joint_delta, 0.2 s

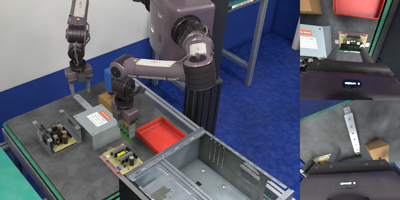R joints 101 22 -116 98 -67 6 69, 463 -79 102, 0 0 -100, -99 -11 0, 61. L joints 119 67 -127 126 -75 4 -16, 368 280 146, -3 -2 -100, -32 95 -1, 65. Torso joints 751. Base. Camera 716 1398 1183, -29 -74 -61, -93 36 2

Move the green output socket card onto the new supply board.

R500500500498500501499500 L494535480517501473472490 B500500500
